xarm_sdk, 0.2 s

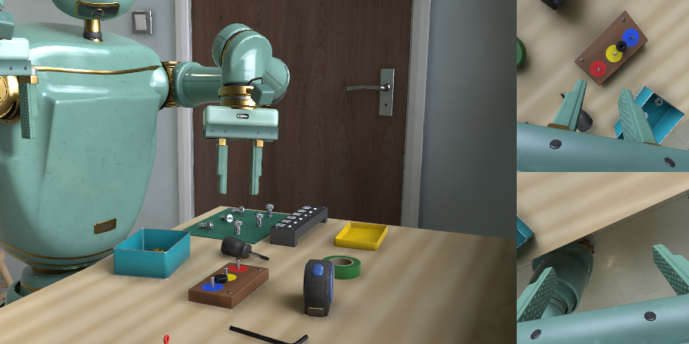R 412 -394 244, 0 0 -100, 0 -100 0, 110. L 588 -95 147, 10 -18 -98, -70 -71 6, 38. Camera 1126 -809 334, -56 81 -18, 82 58 1
right.set_servo_cartesian([412.0, -394.2, 244.2, 179.9, 0.0, 0.0])
right.set_gripper_position(850)
left.set_servo_cartesian([587.8, -95.1, 146.8, 176.5, -11.7, -44.1])
left.set_gripper_position(295)

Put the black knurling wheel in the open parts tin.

left.set_servo_cartesian([597.9, -119.9, 119.0, 177.1, -15.2, -52.8])
left.set_gripper_position(256)
